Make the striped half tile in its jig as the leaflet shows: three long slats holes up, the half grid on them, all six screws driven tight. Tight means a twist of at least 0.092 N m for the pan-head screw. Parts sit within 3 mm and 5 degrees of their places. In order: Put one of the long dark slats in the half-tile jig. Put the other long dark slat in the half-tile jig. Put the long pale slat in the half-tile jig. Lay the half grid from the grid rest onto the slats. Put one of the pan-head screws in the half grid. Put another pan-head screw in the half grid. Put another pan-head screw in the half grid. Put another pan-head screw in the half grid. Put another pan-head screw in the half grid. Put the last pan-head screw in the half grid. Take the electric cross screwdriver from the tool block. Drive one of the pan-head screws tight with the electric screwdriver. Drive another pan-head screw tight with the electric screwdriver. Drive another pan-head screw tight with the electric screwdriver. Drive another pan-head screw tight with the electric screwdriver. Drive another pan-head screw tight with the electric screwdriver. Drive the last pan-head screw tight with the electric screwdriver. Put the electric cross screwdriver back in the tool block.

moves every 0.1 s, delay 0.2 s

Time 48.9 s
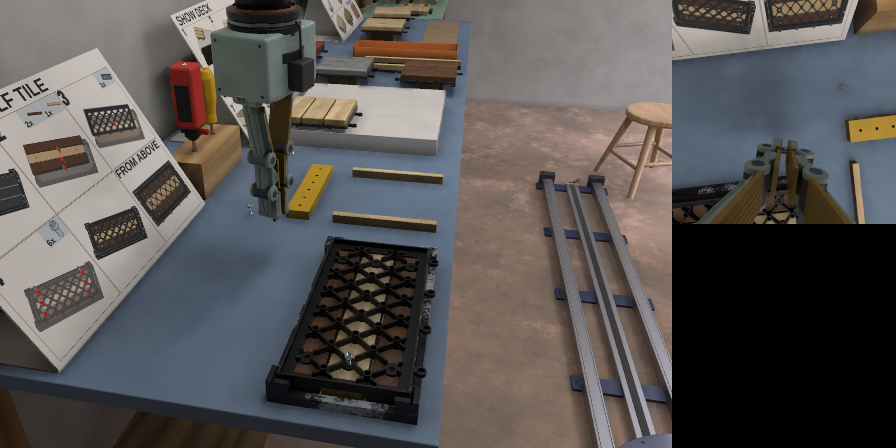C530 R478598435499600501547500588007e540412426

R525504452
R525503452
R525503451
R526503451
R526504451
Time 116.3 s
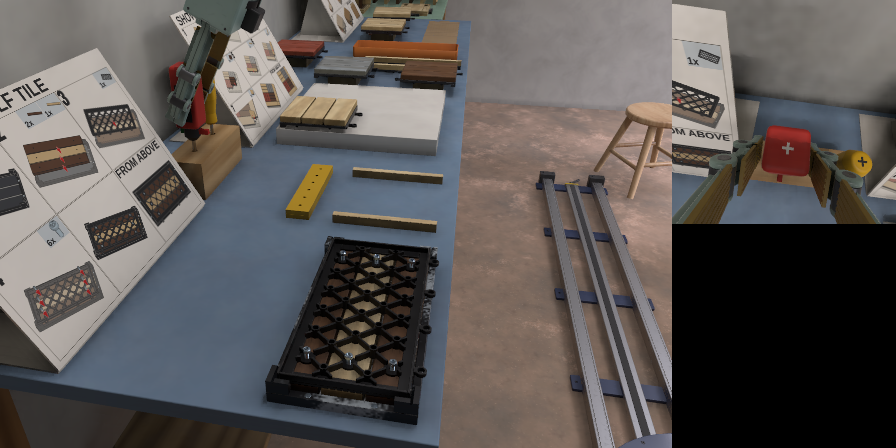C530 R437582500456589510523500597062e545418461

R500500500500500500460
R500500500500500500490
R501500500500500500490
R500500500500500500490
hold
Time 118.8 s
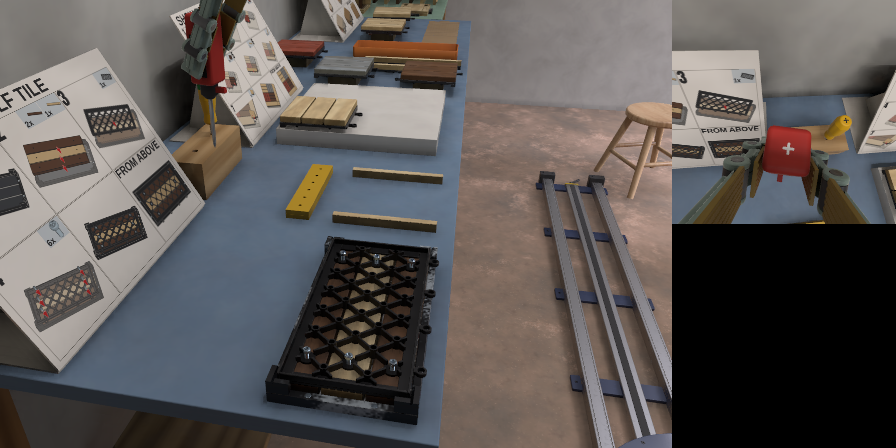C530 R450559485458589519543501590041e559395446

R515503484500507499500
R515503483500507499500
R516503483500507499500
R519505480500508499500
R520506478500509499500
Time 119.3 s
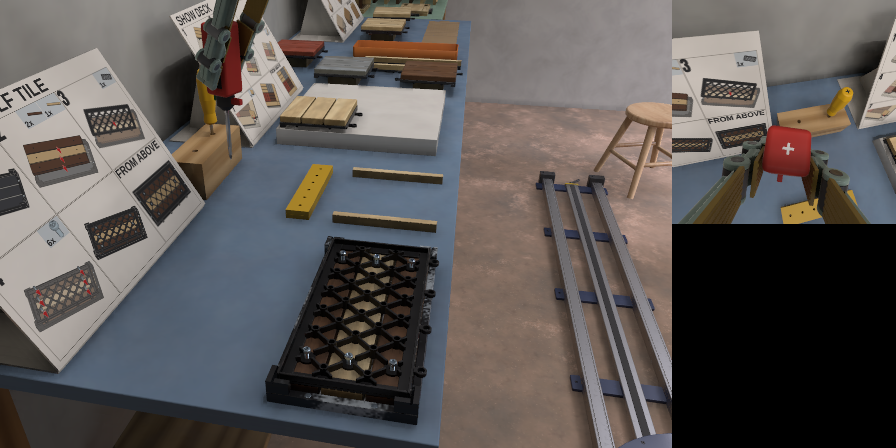C530 R458561476462589524554501584041e560392438

R521505477500510499500
R526507472500512499500
R531508466499514499500
R534508463500516499500
R536509463500516498500
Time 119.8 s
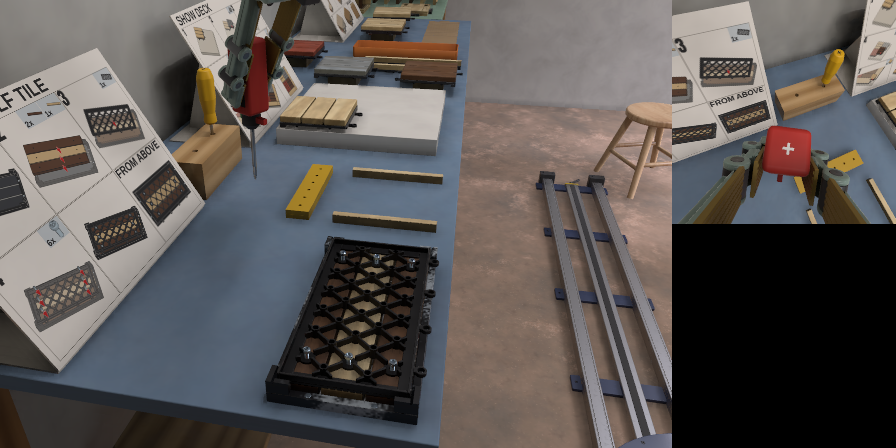C530 R470564463466589531569501572041e560390428

R536510462499516498500
R536510463499516498500
R535510463499516498500
R535510463499516498500
R531508467499514498500
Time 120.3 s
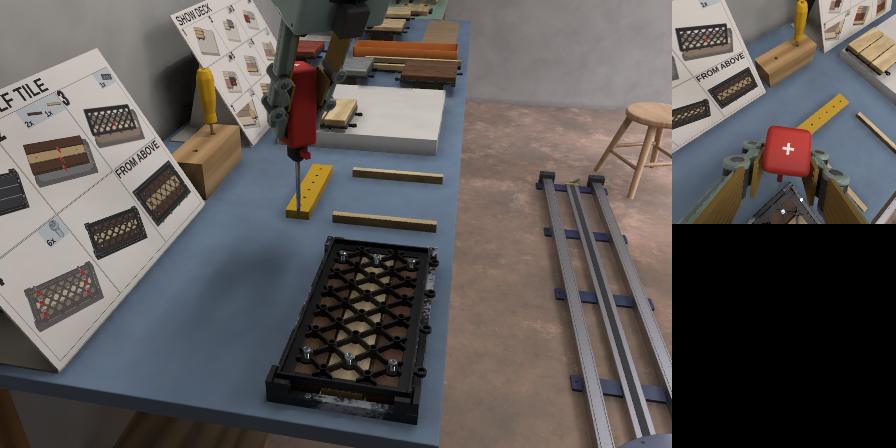C530 R488569442476589539587502548041e561388411

R524506474499511498500
R516505484499508497500
R509503492499504498500
R504501497
hold
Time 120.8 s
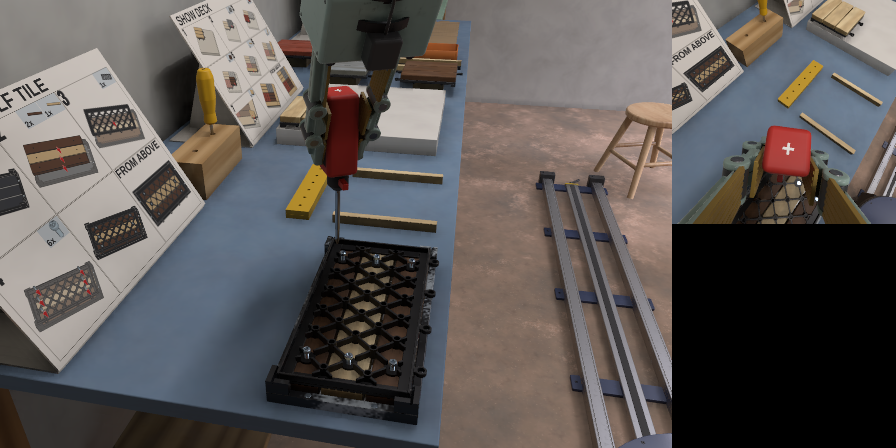C530 R500572428486589543595501530041e560389397

hold
R501502499499500499500
R503503497
R502505498
R501505499
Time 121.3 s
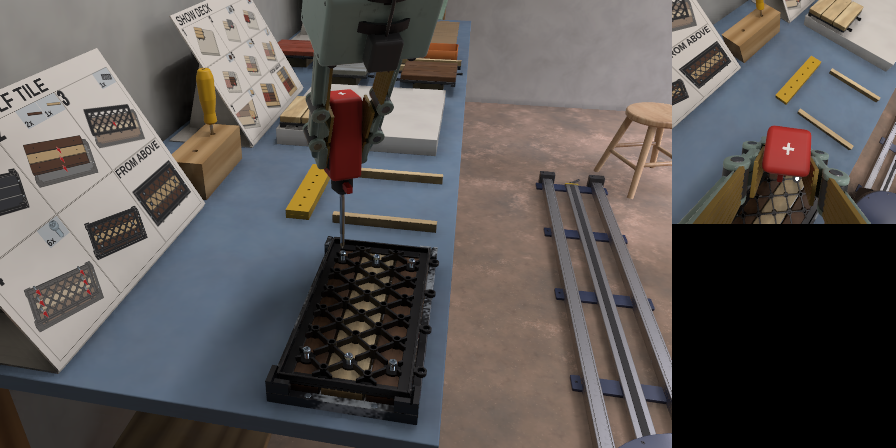C530 R501573427487590541596500529041e560389397

R500505500
R500505500
R500507500
R500509500
hold
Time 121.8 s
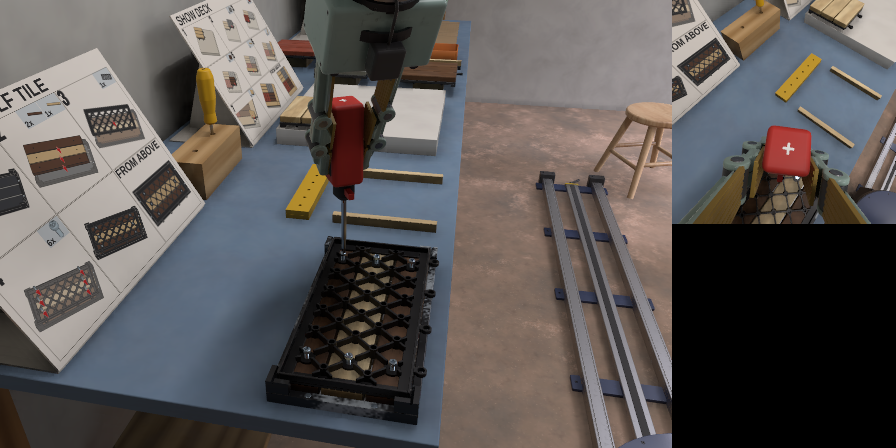C530 R502575426487590541596500529041e559390396

R501510500
hold
hold
R500510499
hold
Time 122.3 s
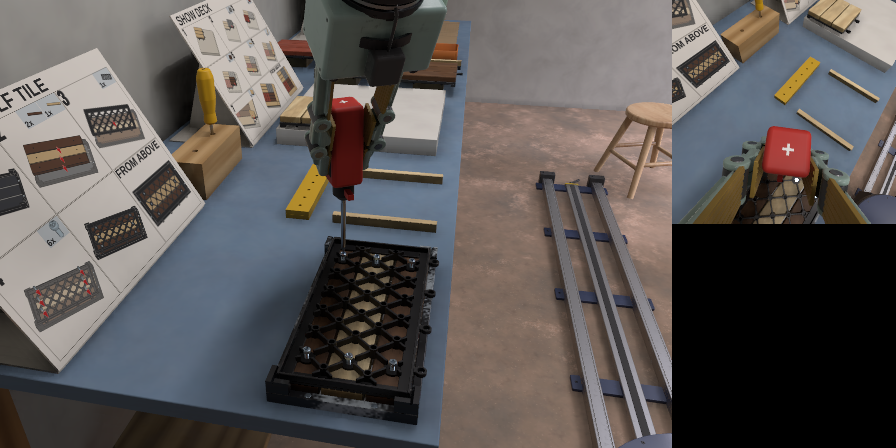C530 R502575427488589544596499529041e558391395

hold
R501509500
R500509499
R499509501
hold
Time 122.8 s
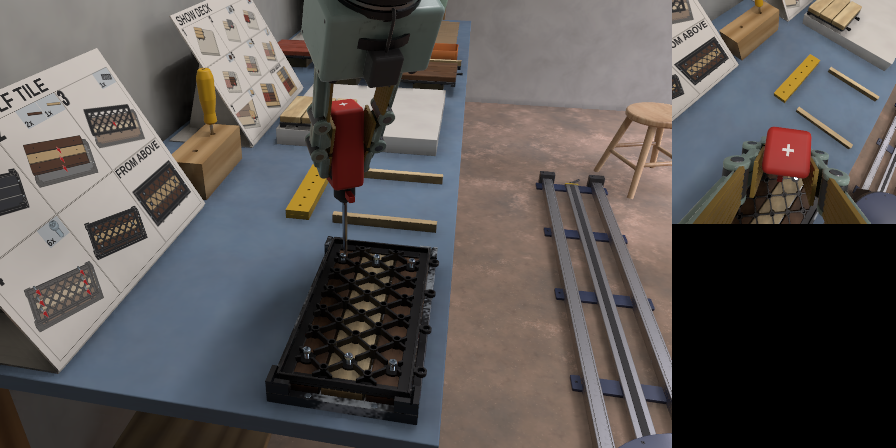C530 R502576426489590543596498529041e557391395

R501509499
hold
hold
R500508502
R500508500
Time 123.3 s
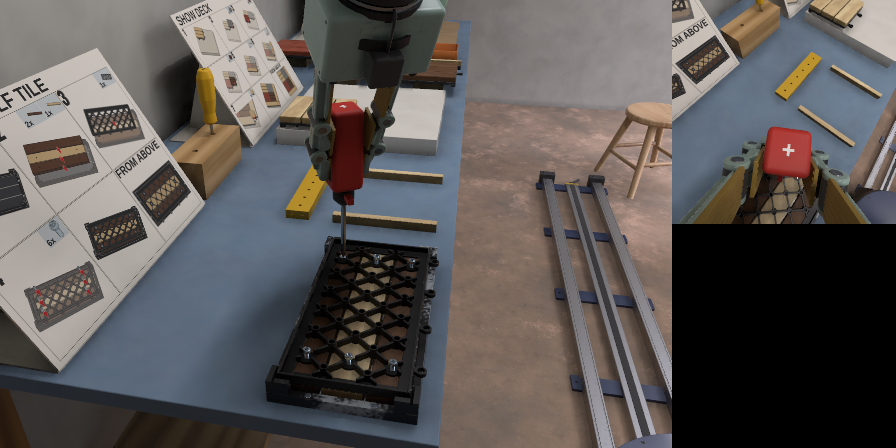C530 R501576426486590542596501529041e557391395

hold
R499508501
hold
hold
R500506499
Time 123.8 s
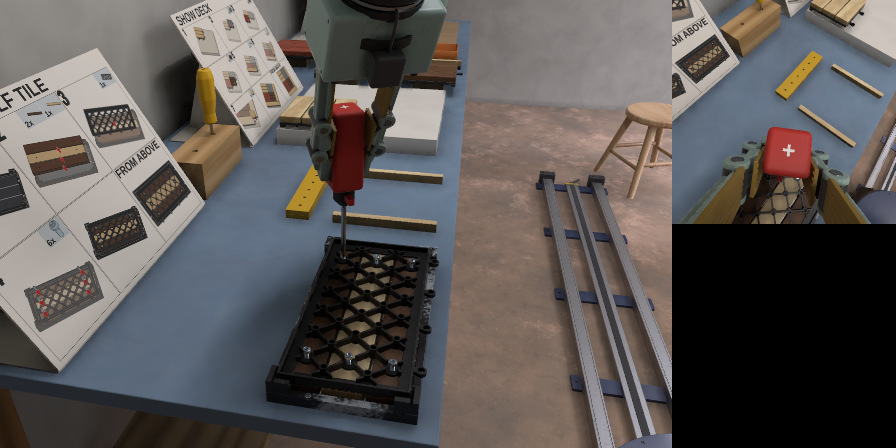C530 R502577426487590541596500530041e557391396

hold
R500507500
hold
hold
hold
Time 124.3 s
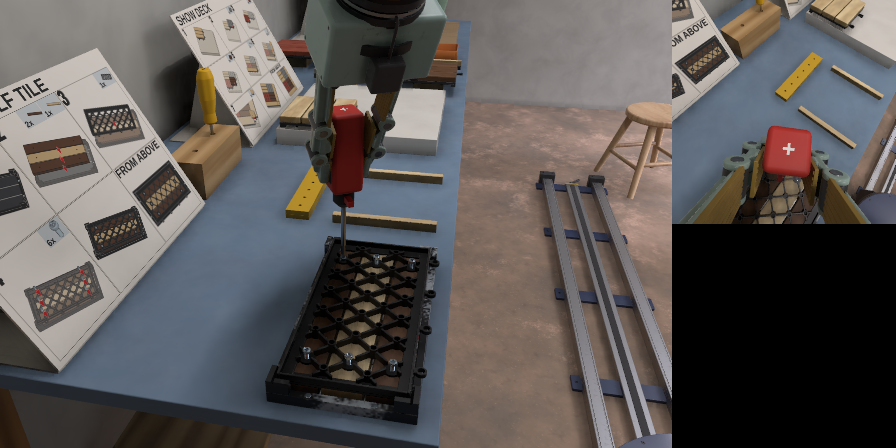C530 R502578426487590543596500530041e557392395

hold
hold
hold
hold
hold
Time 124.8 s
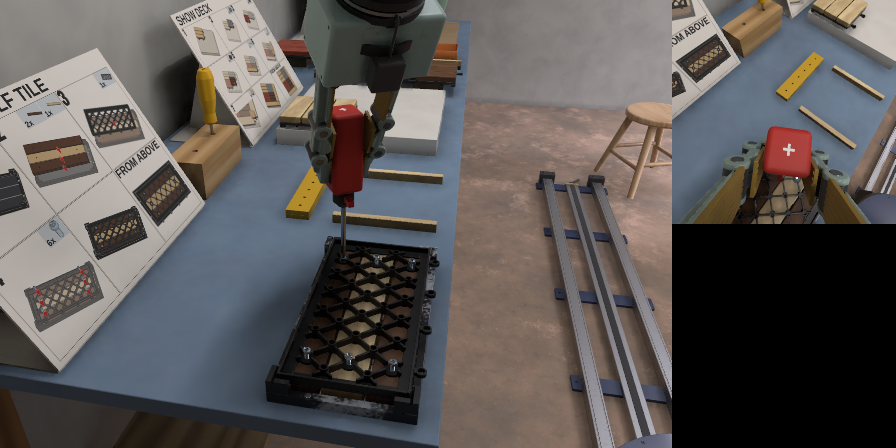C530 R501578426487590542595499531041e557392396

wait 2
R500503500
R500501500
R500500500499496500500
R501498500499490501500
R507489499499494501500
R514480498499502500500
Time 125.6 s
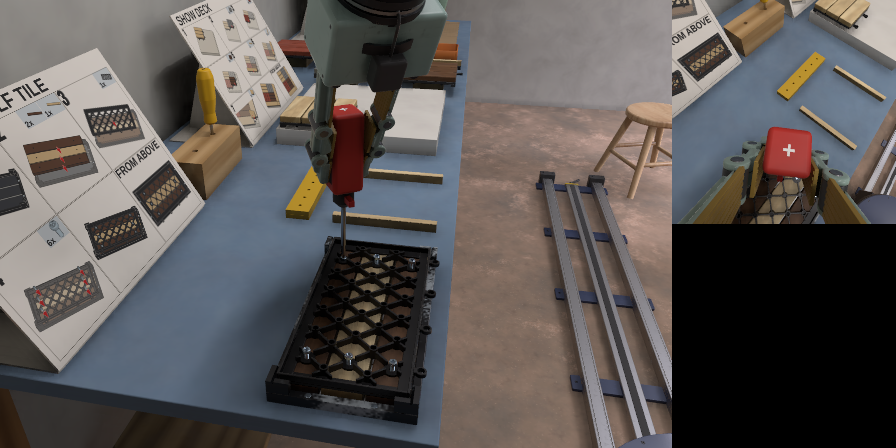C530 R502578426485590541594500534041e557392396

R522484497500507499500
R526496498500508498500
R520501498501506499500
R511500499501504499500
R504501500
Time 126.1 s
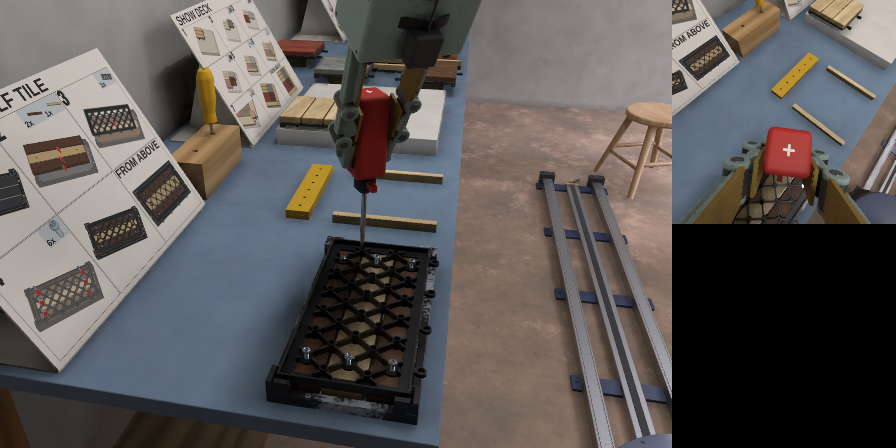C530 R510572425485590540595502532041e564385396

hold
hold
hold
R501501497499500499500
R501503496
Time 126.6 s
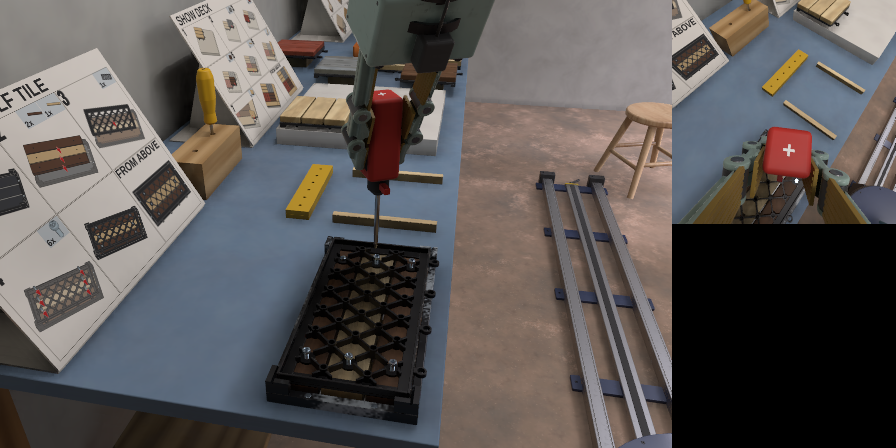C530 R513572425487590542596500529041e564385395

R501504497
R501505499
R500505500
R500505500499500500500
R500505499
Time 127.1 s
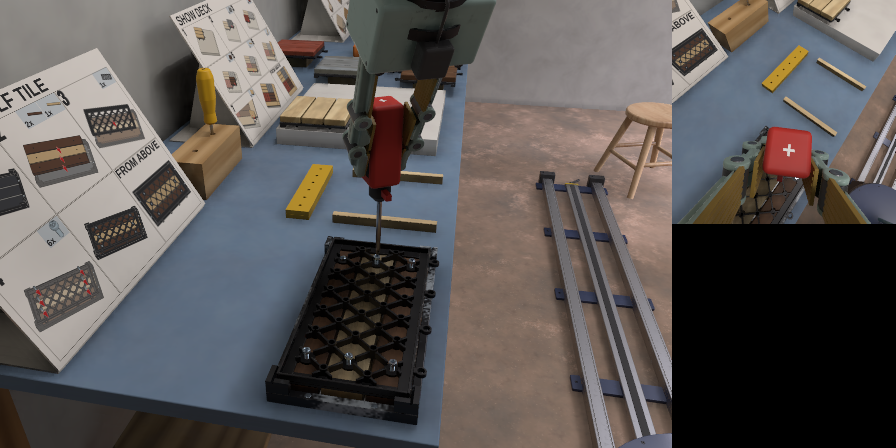C530 R513575424488590541596500529041e563387394

R501506499
R500507500
hold
hold
R500507500
